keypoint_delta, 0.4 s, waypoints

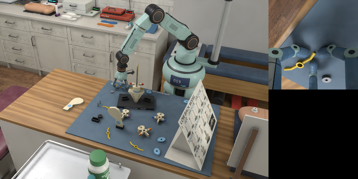R -67 1045 1527, -5 100 3, -10 2 -99, 21, tips 0 -19 133, 16 9 132, -16 9 132. Base. Camera 1054, 2 57 82, 100 -3 0

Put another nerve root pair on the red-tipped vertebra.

R500501500500501487503501510t500507500i496498501m505497500 B500500500
